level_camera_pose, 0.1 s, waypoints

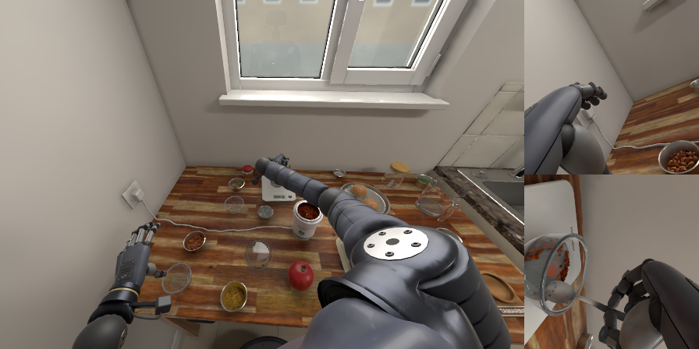R 135 572 690, 80 58 14, -18 1 98, 0, tips 18 35 107, 19 54 108, 6 44 65, -10 42 58, -22 41 52. L -303 508 247, -2 76 65, 24 64 -73, 96, tips 15 23 117, 21 -117 117, 4 -117 118, -13 -118 115, -27 -112 97. Base. Head -37 41. Camera 682, 0 66 75, 100 0 0
R534643423580558514482501598000t500500500i500500500m500500500r500500500l500500500 L424627312498576565524564427096t500500500i500500500m500500500r500500500l500500500 B500500500 E500500

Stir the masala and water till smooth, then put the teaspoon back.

R524643428580558515482500598001t501504498i501495497r500500502l501500501 Lt499500500i500499499l499498498 B500500501 E503500
